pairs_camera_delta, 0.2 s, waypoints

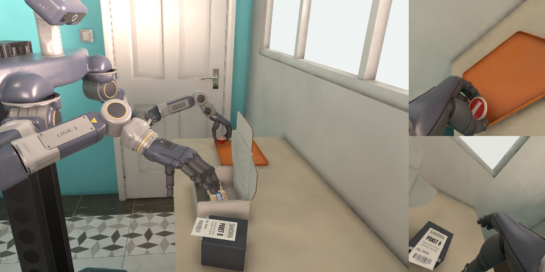R -29 121 711, 31 92 25, 91 -21 -36, 96, tips 15 -12 123, 21 106 124, 4 106 125, -13 107 122, -28 104 102. L 88 13 1529, -1 93 36, -99 3 -12, 39, tips 15 -15 124, 21 -69 125, 4 -69 126, -12 -63 122, -28 -90 109. Base. Camera 599, 2 -93 -36

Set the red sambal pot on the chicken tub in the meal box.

R: position x=+0 y=+0 z=+0 thumb thumb_x=+0 thumb_y=+0 thumb_z=+0 index index_x=+0 index_y=+0 index_z=+0 middle middle_x=+0 middle_y=+0 middle_z=+0 ring ring_x=+0 ring_y=+0 ring_z=+0 | L: position x=-1 y=-32 z=-24 rotation rx=+0.3 ry=-0.7 rz=-0.4 grip=-15 thumb thumb_x=+0 thumb_y=-6 thumb_z=+0 index index_x=+0 index_y=+6 index_z=-1 middle middle_x=+0 middle_y=+4 middle_z=-1 ring ring_x=+0 ring_y=+2 ring_z=+0 little little_x=+0 little_y=+0 little_z=+0 | base forward=+0 left=+1 turn_left=+0.0
